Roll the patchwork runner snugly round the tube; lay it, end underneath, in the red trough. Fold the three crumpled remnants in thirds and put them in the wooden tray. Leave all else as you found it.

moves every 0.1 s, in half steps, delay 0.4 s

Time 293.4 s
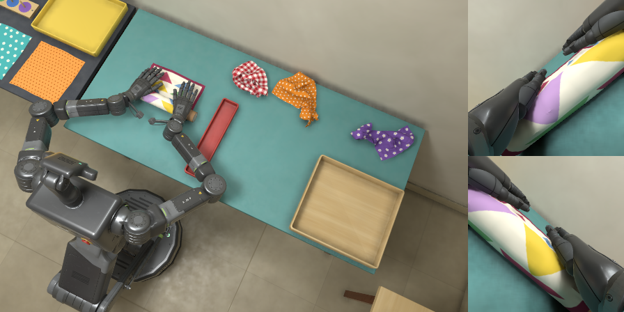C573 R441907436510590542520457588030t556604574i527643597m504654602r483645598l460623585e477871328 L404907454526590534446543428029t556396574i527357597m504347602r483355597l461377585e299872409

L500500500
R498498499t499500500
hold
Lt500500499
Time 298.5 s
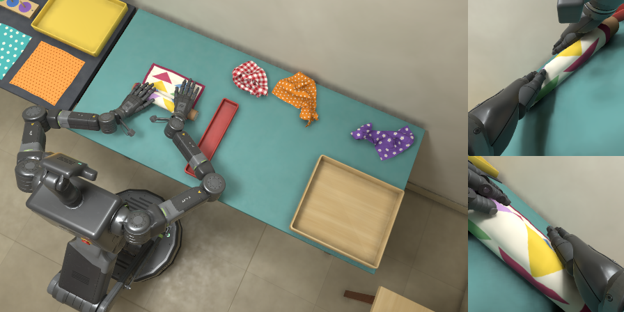C573 R443907438510590542521456588029t553604574i527643597m504654602r483645598l460623585e477871330 L396908434527589536446545429030t555396574i527355596m504347602r483355597l459377584e290877404

Ll501503504
hold
Rt499501500 Ll502503504
hold
Rt500500499
Li500500501
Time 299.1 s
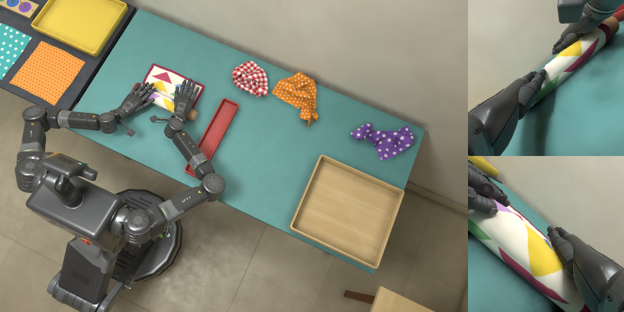C573 R443907438510590543521456588029t551605574i527643597m504654602r483645598l460623585e477871330 L396908434526589536446545429029t555396574i527357597m504347602r483355597l459377584e290877404

R499496497t501499500
R499492497t500500501
R497486496t498501501
R497480494t501500500
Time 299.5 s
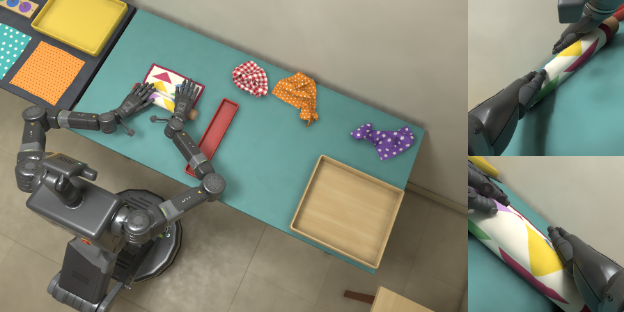C573 R443907438510590543520456588028t551606574i527643597m504654602r483645598l460623585e477871330 L396908435526589537446545429029t555396574i527357597m504347602r483355597l460377585e290877404

R493478483t504499500 Li500503503
R488482471t505499500
R482486458
R476490451 Li500501501
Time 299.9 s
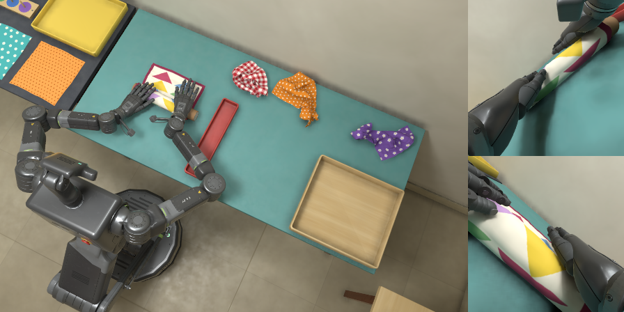C573 R442906438510590542521456588028t551605574i527643597m504654602r483645598l460623585e477870330 L396908435527589537446545429030t555396574i527355596m504347602r483355597l460377585e290877404

R473490445t499500500e511500479
R474494443t501500500e511500479
R476496448t501500500 Li500501500
R480502457 Ll500503503
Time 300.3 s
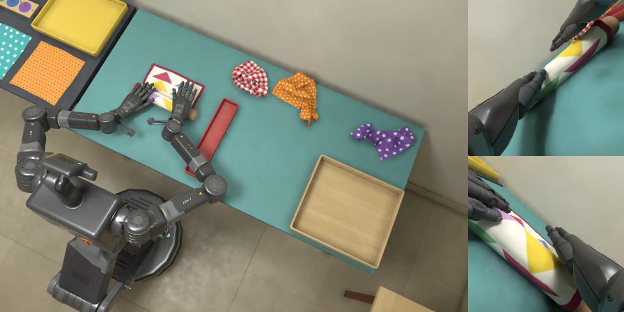C573 R440903433510590543521456588029t555604574i527643597m504654602r483645598l460623585e479870327 L396908435527589537446545429029t555396574i527357597m504347602r483355597l461377585e290877404

R483504468
R488508476t501499500
R492510482t501500500
R496512486t499500500 Li500499500
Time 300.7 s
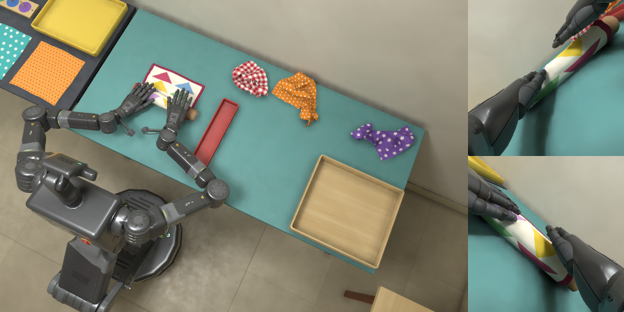C573 R435901422510590543521456587030t556604574i527643597m504654602r483645598l460623585e481871323 L396908434526589537446545429029t555396574i527357597m504347602r483355597l461377585e290877404

R497510489
R498506492 Li500499500
R496502495
hold
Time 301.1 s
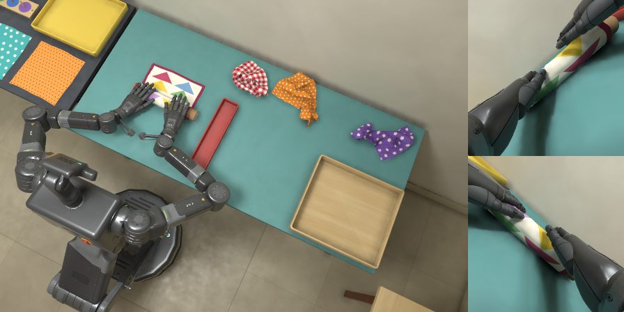C573 R433903417510590543520456588030t557604574i527643597m504654602r483645598l460623585e481873320 L396908434526589537446545429029t555396574i527358597m504347602r483355597l460377585e290877404

R498498499
Li500502502
hold
hold
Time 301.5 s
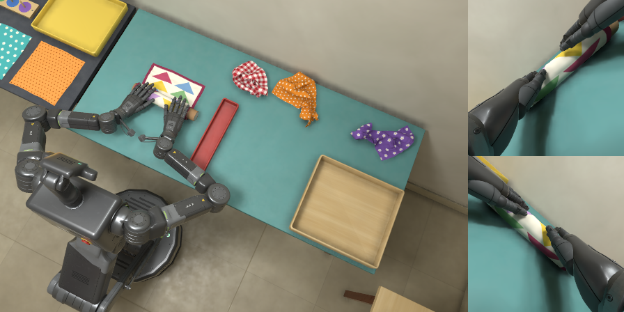C573 R432905416510590543520456588030t555604574i527643597m504654602r483645598l460623585e481874319 L396908434526589536446545429030t555396574i527355596m504347602r483355597l460377585e290877404

L496504498l501503504
R501500498
R499504497
R499506497
R498504499
R500502500
R498504499
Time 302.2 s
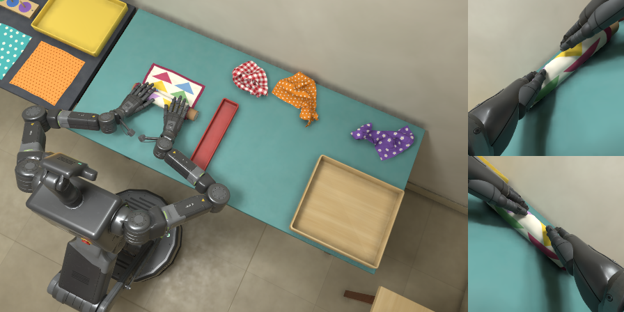C573 R432905416510590543520456588030t555604574i527643597m504654602r483645598l460623585e481874319 L396908434526589537446545429029t555396574i527357597m504347602r483355597l460377585e290877404

R498504499 Ll501504504
R498504499501498498500
hold
R501500498 Ll500504503
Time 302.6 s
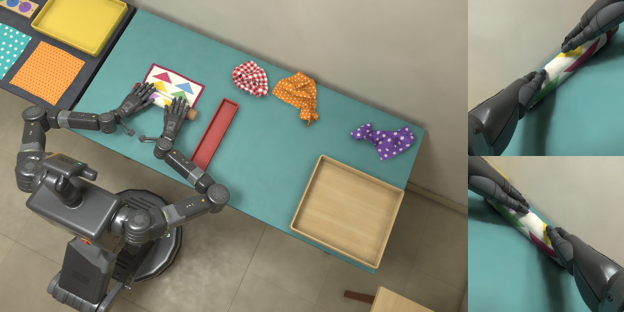C573 R432906416510590543520456588030t555604574i527643597m504654602r483645598l460623585e481874319 L396908434526589537446545429029t555396574i527357597m504347602r483355597l460377585e290877404

R501500498
R499502497 Ll500503503
Ll500503504
hold
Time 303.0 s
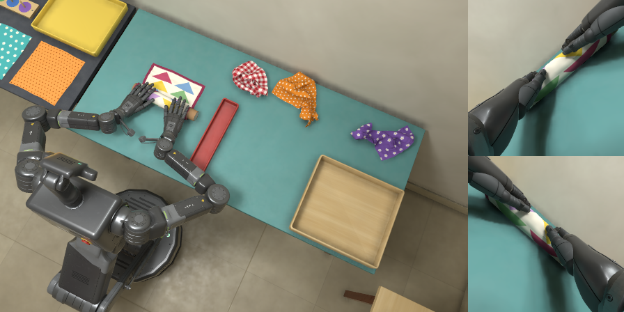C573 R432907416510590543519456588030t555604574i527643597m504654602r483645598l460623585e481875319 L396908435526589537446545429029t555396574i527357597m504347602r483355597l461377585e290877404

R498500499
hold
Ll500503503
hold
hold
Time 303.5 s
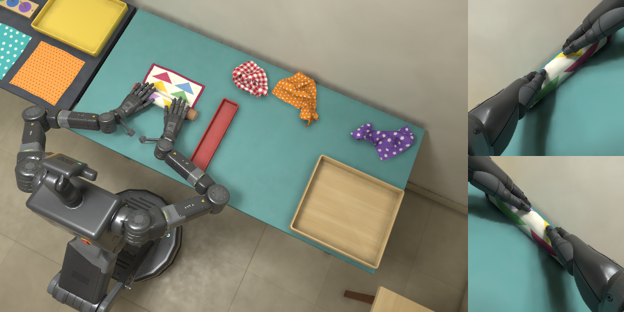C573 R432908416510590543519456588030t555604574i527643597m504654602r483645598l460623585e481875319 L396908434526589537446545429029t555396574i527357597m504347602r483355597l460377585e290877404

R500500500i499500500
R502500501 L500504500
R503500504 L503504504
R504500509l501499502 L504502509
R507500513i500500501 L505502512
R506498514l501498502 L505502512i501500500l500502503
R507500513l500499501 L505502512t500500501
R507500513499500502500l500499501 L506502514i500500499
R506500514l500499501 L506502514
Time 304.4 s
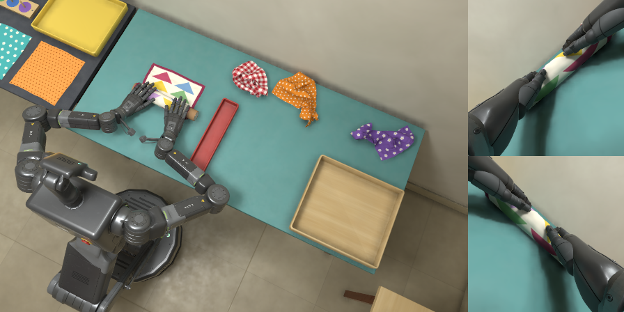C573 R433908417510590543519456588030t555604574i526643596m504654602r483645598l460624584e481875319 L396908435526589536446545429029t555396574i527357597m504347602r483355597l460378585e291877405

R506500514t501500500i501499500 L506504514l500501501
R507500513t501500501 L506504514t500501502i500499500
R506500514 L506504514i500500501l500500499
R506500514i500501500l500500499 L506502514t500502503i500500501l500499499
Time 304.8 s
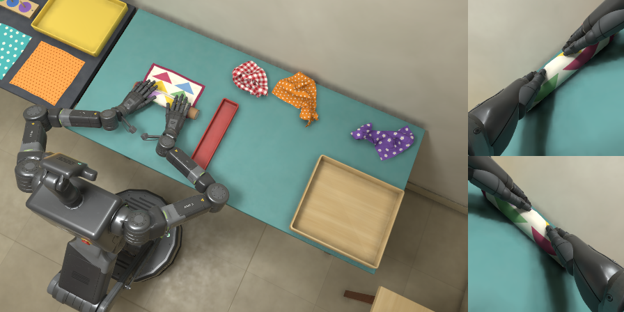C573 R434908420510590543519456588030t555604574i526644597m504654602r483645598l460623585e480875320 L398908438527589536446545429028t556396573i527357597m504347602r483355597l460378587e292876405

R506500514t500499502l500501499 L506504514l500498498
R507502513t500498503 L506504514t500502504
R509502514t501498503 L504504514
R509502514 L504504514t500502504i500500499
